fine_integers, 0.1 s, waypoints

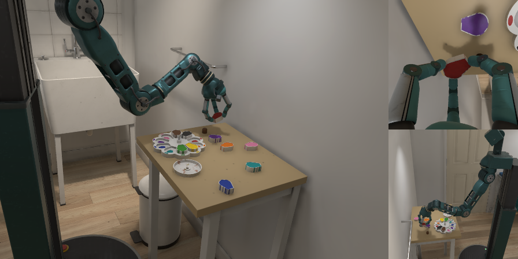R 584 148 892, 31 9 -95, -78 60 -20, 42, tips 0 -24 153, 34 19 153, -22 13 153. Base. Camera 127 -958 1344, 28 87 -41, 96 -28 7
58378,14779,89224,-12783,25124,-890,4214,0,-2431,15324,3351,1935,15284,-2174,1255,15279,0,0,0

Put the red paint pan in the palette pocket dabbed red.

51835,10718,89230,-10484,26317,-654,2718,0,-1251,14879,2483,1474,15064,-559,304,14516,-7,0,-9
